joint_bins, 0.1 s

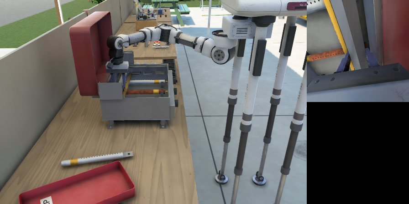R joints 33 102 -89 87 -78 91 -37, 796 107 131, 0 1 -100, 100 1 0, 44. Torso joints 583. Base. Camera 545 1379 674, 5 -89 -45, -100 -4 -3

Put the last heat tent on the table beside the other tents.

132 132 132 136 132 130 132 78 128 128 128 128
